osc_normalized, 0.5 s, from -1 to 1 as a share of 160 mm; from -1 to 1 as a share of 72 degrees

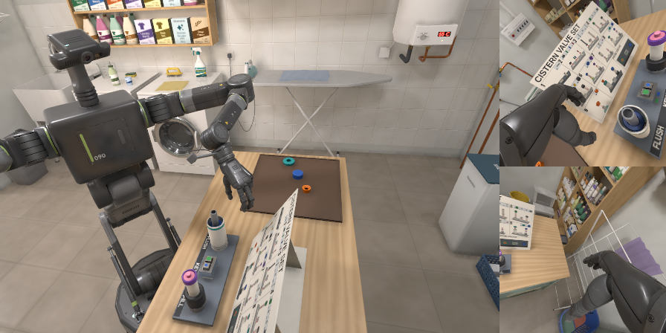R 544 -270 1319, 0 0 -100, 100 0 0, 96, tips 15 -12 123, 21 106 124, 4 106 125, -13 107 122, -28 104 102. L 473 262 1038, 4 -1 -100, -99 -10 -4, 65, tips 15 -7 125, 24 -87 126, 6 -87 125, -10 -40 65, -21 -39 58. Base. Camera 1071 -82 1654, -68 46 -57, 59 80 -6

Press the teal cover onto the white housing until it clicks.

[-0.001, 0.003, 0.001, 0.000, 0.000, 0.000, -1.00, 0.000, 0.000, 0.000, 0.000, 0.000, 0.000, 0.000, 0.000, 0.000, 0.000, 0.000, 0.000, 0.000, 0.000, 0.000, -0.335, 0.627, -0.132, 0.002, 0.011, 0.059, -0.42, 0.000, 0.000, 0.000, -0.006, -0.003, 0.000, -0.006, -0.003, 0.000, 0.000, 0.000, 0.000, 0.000, 0.000, 0.000, 0.000, 0.000, 0.000]
